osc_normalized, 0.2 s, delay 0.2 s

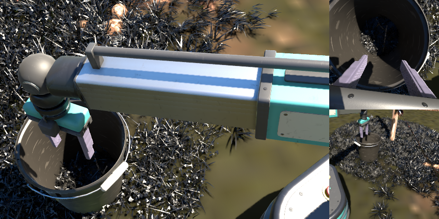R 642 488 300, 0 0 -100, -83 -56 0, 80. Camera 182 540 1036, 47 -33 -82, -57 -82 0

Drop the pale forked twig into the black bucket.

[-0.002, -0.001, 0.040, 0.000, 0.000, 0.000, -0.25]
